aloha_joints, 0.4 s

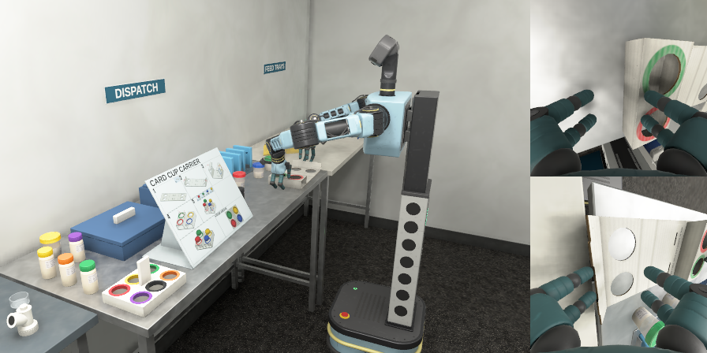R joints 72 64 -90 100 -74 59 118, 460 -199 894, 0 50 -87, 1 87 50, 60, tips 19 -38 120, 19 38 120, -19 38 120, -19 -38 120. L joints 85 49 -106 101 -80 53 -46, 463 128 880, 0 -40 -92, -1 -92 40, 60, tips 19 39 120, 19 -38 120, -19 -38 120, -19 38 120. Torso joints 723. Base. Camera -180 1818 1530, 37 -87 -32, -92 -40 0
[1.481, 0.861, -1.852, 1.756, -1.396, 0.931, -0.798, 0.54, 0.019, 0.039, 0.120, 0.019, -0.038, 0.120, -0.019, -0.038, 0.120, -0.019, 0.038, 0.120, 1.253, 1.109, -1.565, 1.748, -1.288, 1.033, 2.057, 0.54, 0.019, -0.038, 0.120, 0.019, 0.038, 0.120, -0.019, 0.038, 0.120, -0.019, -0.038, 0.120, 0.723, 0.000, 0.000, 0.000]

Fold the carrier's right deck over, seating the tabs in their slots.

[1.480, 0.841, -1.864, 1.747, -1.414, 0.935, -0.777, 0.53, 0.019, 0.038, 0.121, 0.019, -0.038, 0.120, -0.019, -0.038, 0.120, -0.019, 0.038, 0.122, 1.264, 1.072, -1.565, 1.766, -1.315, 1.027, 2.121, 0.54, 0.019, -0.038, 0.120, 0.019, 0.039, 0.120, -0.019, 0.038, 0.120, -0.019, -0.039, 0.120, 0.722, 0.000, 0.000, 0.000]
